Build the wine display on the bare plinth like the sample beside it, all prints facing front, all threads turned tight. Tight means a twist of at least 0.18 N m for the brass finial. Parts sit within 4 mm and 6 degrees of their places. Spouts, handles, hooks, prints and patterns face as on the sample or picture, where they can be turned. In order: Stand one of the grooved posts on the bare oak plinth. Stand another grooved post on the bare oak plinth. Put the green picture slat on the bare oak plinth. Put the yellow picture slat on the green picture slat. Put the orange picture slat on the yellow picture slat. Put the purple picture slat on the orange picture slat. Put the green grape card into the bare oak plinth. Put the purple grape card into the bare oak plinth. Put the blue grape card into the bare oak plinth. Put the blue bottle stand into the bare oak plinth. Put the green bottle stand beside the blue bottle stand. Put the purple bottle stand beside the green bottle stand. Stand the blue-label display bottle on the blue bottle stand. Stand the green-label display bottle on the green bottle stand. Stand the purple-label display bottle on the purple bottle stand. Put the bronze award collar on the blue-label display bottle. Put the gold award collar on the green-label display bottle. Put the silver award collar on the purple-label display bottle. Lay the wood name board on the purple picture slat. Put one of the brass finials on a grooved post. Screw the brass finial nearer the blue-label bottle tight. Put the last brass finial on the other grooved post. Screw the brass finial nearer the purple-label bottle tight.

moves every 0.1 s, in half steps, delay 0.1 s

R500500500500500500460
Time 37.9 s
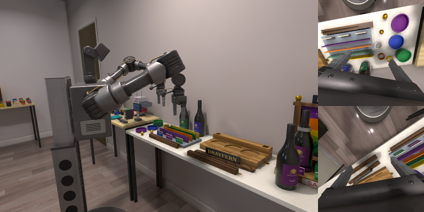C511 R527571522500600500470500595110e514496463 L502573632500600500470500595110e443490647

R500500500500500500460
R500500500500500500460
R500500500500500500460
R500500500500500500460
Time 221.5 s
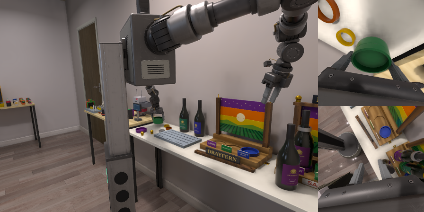C511 R615540453486594531591500540040e592450383 L496619691513594532408500538098e462503638

L534486394499520499500
L539496386499522499500
L538496387500520500500
L539494389500520500500
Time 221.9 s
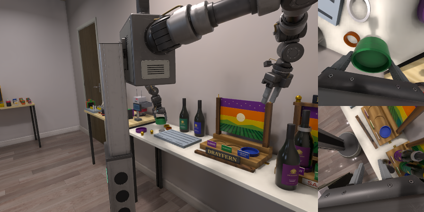C511 R615540453486594531591500540040e592450383 L503616668518594530414500551098e457498640

L541494390500520500500e507498501
L548496391499522499500
L554496397499520499500
L560496402500520500500
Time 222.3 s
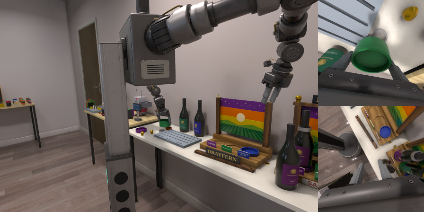C511 R615540453486594531591500540040e592450383 L514615643523594527424500564098e459499640

L568494405500520500500
L577494410501520499500
L580494413501520499500
L581494411500520500500e562536487
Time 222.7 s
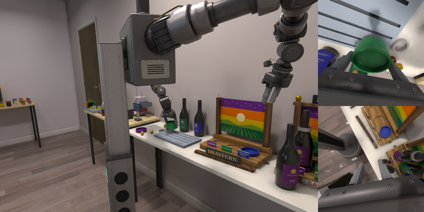C511 R615540453486594531591500540040e592450383 L527614627527593524433500574098e467507637

L581494414500520500500e569534485
L582494413500520500500e572536480
L581494411500520500500e571538474
L581492411500520500500e576536470
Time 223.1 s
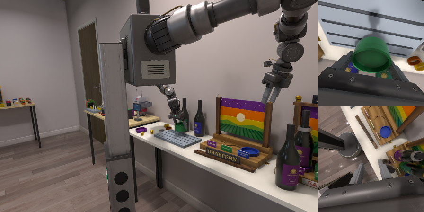C511 R615540453486594531591500540040e592450383 L546613606530593520446500584098e482514633

L580494413500520500500e577534465
L581494414501520499500e578532461
L581494414501520499500e581528455
L580494413500520500500e582526451
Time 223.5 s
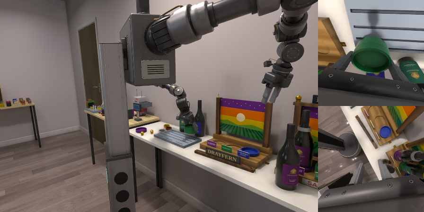C511 R615540453486594531591500540040e592450383 L563612588533593516459500591098e499521625

L580494413499520499500e581520447
L578494412499520499500e578518444
L580492413501520499500e578514438
L580492413501520499500e577510436
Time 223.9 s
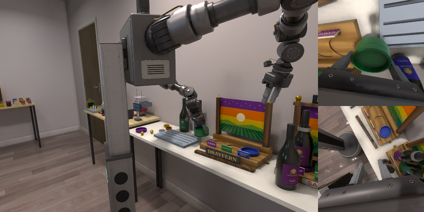C511 R615540453486594531591500540040e592450383 L578611572536593511470500596098e515525613

L580492413500520500500e576506431
L580494413500520500500e573502429
L580494413499520499500e569498425
L580492413500520497500e566494422
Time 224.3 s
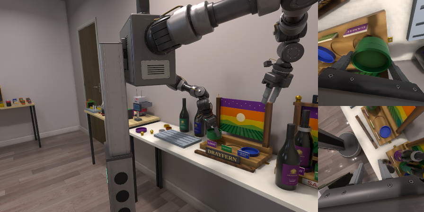C511 R615540453486594531591500540040e592450383 L594610554537593506484500599098e531525598

L577494413501520499500e563490416
L573496420501518499500e557490416
L566502427499516499500e549490419
L544518451499512499500
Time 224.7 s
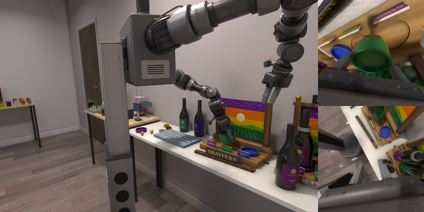C511 R615540452486594531591500540040e592450383 L610610537538593501498500600098e543524580

L523532472
L507536490500504500500
L501530499
L500516503
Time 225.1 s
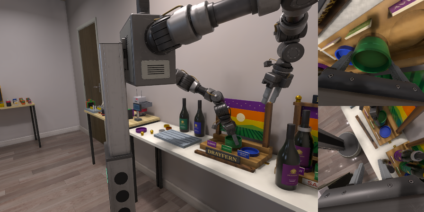C511 R615540453486594531591500540040e592450383 L613617533538593500502500600098e544525572

hold
hold
hold
hold
hold
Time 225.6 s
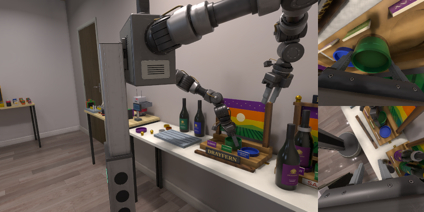C511 R615540453486594531591500540040e592450383 L613618533538593500502500600098e544526572

hold
L499506499500498497500
L499514499
L499516499
L500510500
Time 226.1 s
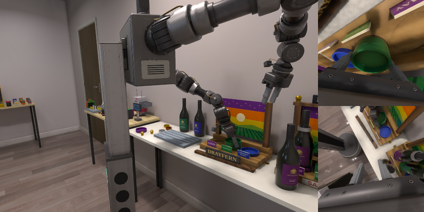C511 R615540453486594531591500540040e592450383 L613620533539592500501500600098e543527571

L496506502
L493504502
L494504500500500503500
L500504500500500506500
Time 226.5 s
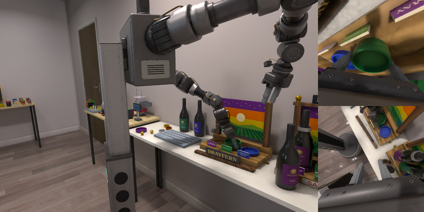C511 R615540453486594531591500540040e592450383 L612621533539592500501500600098e543528570

L500506500499500507500
L501504499500500506500
L501504499
hold
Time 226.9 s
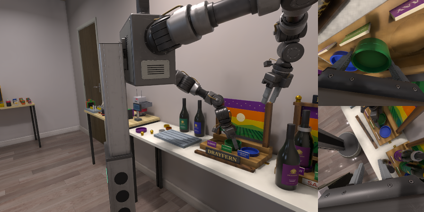C511 R615540452486594531591500540040e592450383 L613622533535594500501500600098e544527567

hold
L499504501500500500512
hold
hold
L501502501
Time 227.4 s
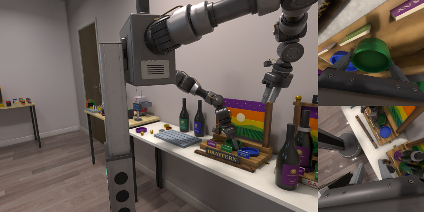C511 R615540452486594531591500540040e592450383 L612622533534594499501500600106e544527567

hold
hold
L499496499
L500480500
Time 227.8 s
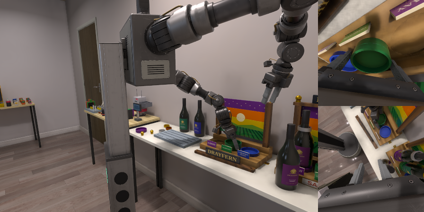C511 R615540452486594531591500540040e592450383 L613622533535594499501500600110e544527567

L497462503
L490446510
L475442518e496480560
L450460541500498500500e477488580
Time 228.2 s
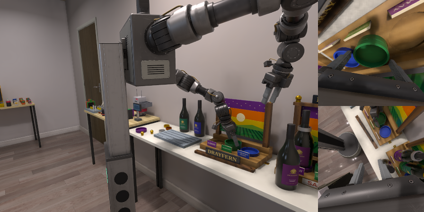C511 R615540452486594531591500540040e592450383 L611614534535594499501500600110e544524576

L424484560
L409502570500496500500
L406504573
L407506572e430502588
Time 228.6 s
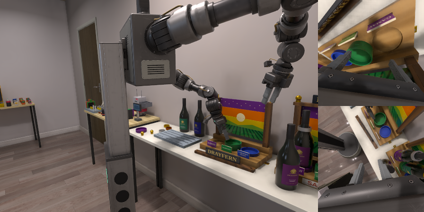C511 R615540453486594531591500540040e592450383 L594610548536593500499500600110e532525596

L407504572500498503500e430494583
L407506572500496503500e426492578
L407506572e420492576
L407504572500498500500e416488572
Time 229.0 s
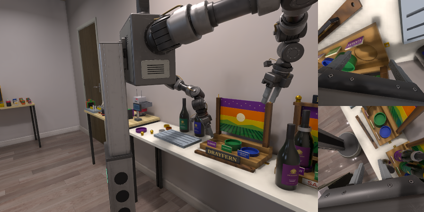C511 R615540452486594531591500540040e592450383 L577611561535594501497500600110e516524613

L409504570500498500500e413482566
L410504572500496500500e410476560
L407504572e405474556
L407504572500496500500e404470552
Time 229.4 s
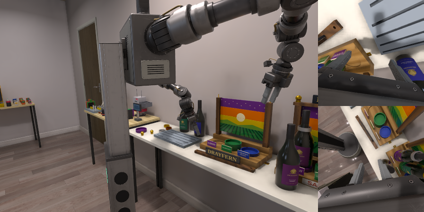C511 R615540453486594531591500540040e592450383 L558612576535594502495500600110e498519626

L409504570
L410504572500498500500
L409504570500498500500
L407504572500496500500
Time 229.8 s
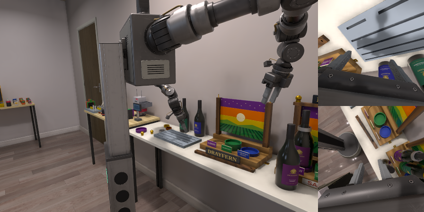C511 R615540453486594531591500540040e592450383 L537613593534594503493500600110e478512635

L409504570
L409504573500498500500
L409502573500498500500
L409502573500496500500
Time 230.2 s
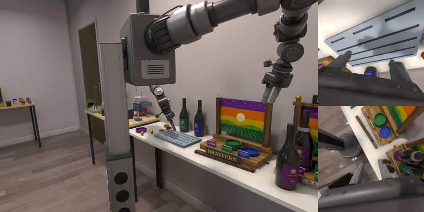C511 R615540453486594531591500540040e592450383 L518614608534594503491500600110e461502639

L409504570
L409504570500496500500
L409504570
L409504570500498500500
